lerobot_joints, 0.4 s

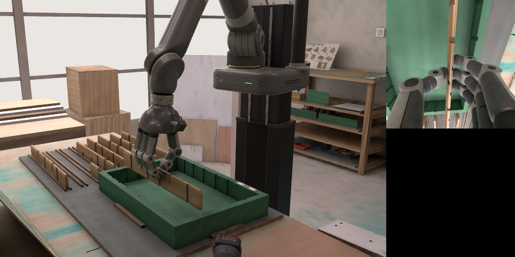R joints -20 47 -8 96 -4 38 13, 647 139 128, 10 -2 -100, 97 -20 10, 3, tips 0 -15 175, 30 11 178, 0 11 178, -30 11 178. Torso joints 867. Base. Camera 1335 906 502, -71 -66 -25, -68 73 0
{"j1.pos": -20.2, "j2.pos": 46.7, "j3.pos": -7.6, "j4.pos": 95.9, "j5.pos": -4.4, "j6.pos": 38.0, "j7.pos": 12.7, "grip.pos": 2, "thumb_x.pos": 0.0, "thumb_y.pos": -14.7, "thumb_z.pos": 174.7, "index_x.pos": 30.3, "index_y.pos": 11.3, "index_z.pos": 177.5, "middle_x.pos": 0.0, "middle_y.pos": 11.3, "middle_z.pos": 177.5, "ring_x.pos": -30.3, "ring_y.pos": 11.4, "ring_z.pos": 177.6, "t1.pos": 866.9, "forward.pos": 0.0, "left.pos": 0.0, "turn_left.pos": 0.0}

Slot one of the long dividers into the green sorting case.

{"j1.pos": -20.0, "j2.pos": 47.4, "j3.pos": -7.4, "j4.pos": 96.5, "j5.pos": -3.6, "j6.pos": 35.6, "j7.pos": 13.3, "grip.pos": 0, "thumb_x.pos": 0.0, "thumb_y.pos": 10.3, "thumb_z.pos": 162.1, "index_x.pos": 30.3, "index_y.pos": -2.7, "index_z.pos": 171.5, "middle_x.pos": 0.0, "middle_y.pos": -2.6, "middle_z.pos": 171.6, "ring_x.pos": -30.3, "ring_y.pos": -2.6, "ring_z.pos": 171.7, "t1.pos": 866.9, "forward.pos": 0.0, "left.pos": 0.0, "turn_left.pos": 0.0}
